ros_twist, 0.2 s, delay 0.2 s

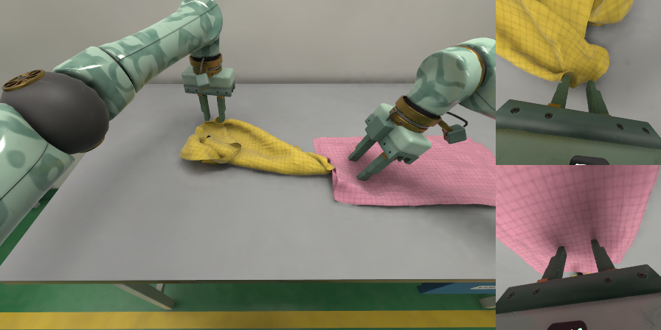R 563 -244 160, 0 28 -96, -100 1 0, 46. L 727 89 175, 0 -1 -100, 18 98 -1, 30. Base. Head 0 48. Camera 268 0 489, 67 0 -74, 0 -100 0

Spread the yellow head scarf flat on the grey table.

right_twist: {linear: {x: 0.000, y: 0.000, z: 0.000}, angular: {x: 0.00, y: 0.00, z: 0.00}}
right_gripper: {position: 0.046}
left_twist: {linear: {x: 0.000, y: -0.001, z: 0.085}, angular: {x: 0.00, y: 0.00, z: 0.00}}
left_gripper: {position: 0.030}
cmd_vel: {linear: {x: 0.000, y: 0.000}, angular: {z: 0.00}}
head: {pan: 0.00, tilt: 0.00}
